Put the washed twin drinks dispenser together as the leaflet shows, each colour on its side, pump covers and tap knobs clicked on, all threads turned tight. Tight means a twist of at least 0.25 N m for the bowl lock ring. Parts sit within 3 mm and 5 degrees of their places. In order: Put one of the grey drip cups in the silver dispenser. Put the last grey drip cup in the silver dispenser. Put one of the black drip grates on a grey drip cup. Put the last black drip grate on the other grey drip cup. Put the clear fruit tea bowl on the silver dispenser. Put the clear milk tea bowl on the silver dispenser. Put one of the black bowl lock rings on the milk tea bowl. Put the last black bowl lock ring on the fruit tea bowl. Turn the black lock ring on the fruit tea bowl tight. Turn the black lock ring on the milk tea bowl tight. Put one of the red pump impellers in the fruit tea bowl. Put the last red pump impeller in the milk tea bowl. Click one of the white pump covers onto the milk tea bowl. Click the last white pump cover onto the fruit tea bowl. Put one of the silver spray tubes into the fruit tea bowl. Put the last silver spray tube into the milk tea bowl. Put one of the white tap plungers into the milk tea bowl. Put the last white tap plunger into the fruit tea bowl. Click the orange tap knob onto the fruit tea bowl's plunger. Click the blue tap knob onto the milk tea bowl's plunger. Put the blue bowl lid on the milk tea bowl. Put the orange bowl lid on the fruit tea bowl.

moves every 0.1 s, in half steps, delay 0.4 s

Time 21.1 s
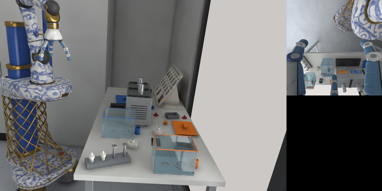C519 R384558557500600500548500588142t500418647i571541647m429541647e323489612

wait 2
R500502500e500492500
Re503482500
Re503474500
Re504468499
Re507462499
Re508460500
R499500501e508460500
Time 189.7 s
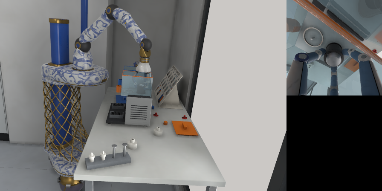C519 R508596584500600500599500511048t500466647i528516647m474515647e453493627

R501498501500514500500
R501498501500520500500i457475466m541474467
R501498501499522499500i456477466
R501498501499522499500
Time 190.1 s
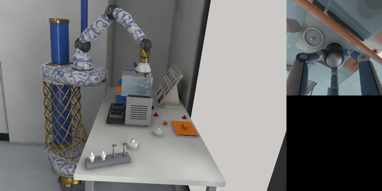C519 R508597584499600500600501509043t500470646i526515646m476515646e453493628

R501498501501520499500i455478467m538473468
R501498501501514499500
R500498503500510500500i454480467m537471468
R501498504
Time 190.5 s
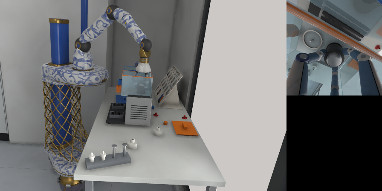C519 R508597584500600500600500496043t500470646i527513646m477517646e454494628

hold
Rt500537479i452481466m536470468
hold
R501498504499500499500t500520492i473488488m522484488
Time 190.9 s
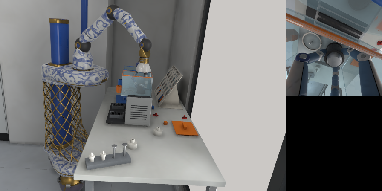C519 R508597584499600500599501489043t500470646i528513646m478517646e454494628

R501498504499494499500t500500501i500499500m501500500
R501498504500490500500t500499500i501500500m500501500
R501498501500486500500t500499500i501500500m500501500
R501500501500488500500t500499499i502500500m500501499
R500498503500494500500t500499499m499501499
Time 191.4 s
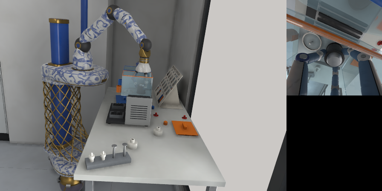C519 R508597584500600500600500492044t500469646i528513646m477517646e453493628

R501492501t500496500i503503500m495502500
R500480500t500496500i502503500m493501500
R499458499i501503500m495500500
R500428500500498500500t500501500i500502500
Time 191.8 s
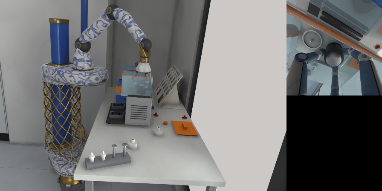C519 R508596584500600500600500500050t500466647i530514647m475518646e453493628

R500408500t500501500m499499500
R500402500
R501420499
R500448500500498500500
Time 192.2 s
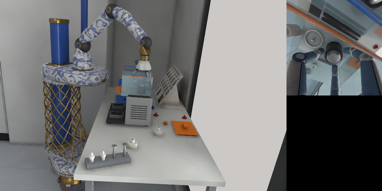C519 R508590584500600500600500501058t500462646i532517647m469519646e450490630

R500474500
R500490500
hold
hold
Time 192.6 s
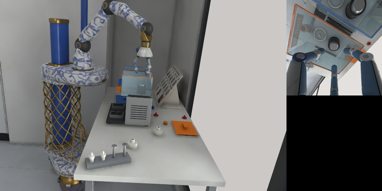C519 R508571584500600499600500502057t500463646i532518647m468518646e445486632

B502502500
B509506500
B518513500
B527519500
